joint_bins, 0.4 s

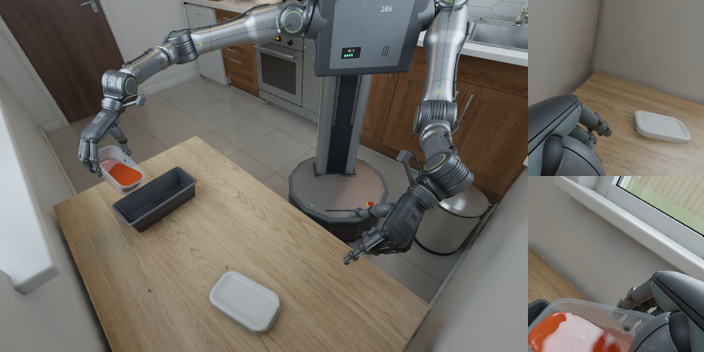R joints 3 82 75 74 -41 19, 584 -836 172, 24 2 -97, 86 -46 20, 76, tips 18 11 148, 24 109 151, 5 101 150, -15 101 145, -32 100 132. L joints 57 -6 51 41 -60 16, 810 -149 120, -19 -70 -68, -97 26 0, 83, tips 18 13 147, 18 -124 148, 8 -52 88, -12 -48 79, -25 -47 71. Torso joints 657. Camera 1202 -302 680, -73 -8 -67, -5 100 -7

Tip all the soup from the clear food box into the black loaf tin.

122 131 156 68 120 166 136 128 128 128 128 128 128 128 128 128 128 128 128 128 128 128 128 128 128 128 128 128 184 128 128 128 128 128 128 128 128 128 128 128 128 128 128 128 128
